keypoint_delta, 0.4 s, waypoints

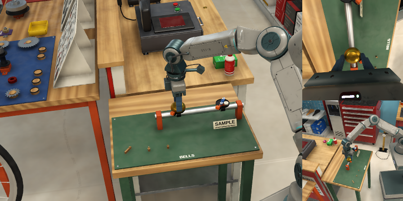R 25 973 1254, 0 100 0, 11 0 -99, 51. Camera 1080, -5 60 80, 100 8 0

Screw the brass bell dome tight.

R500500500485500512514500488
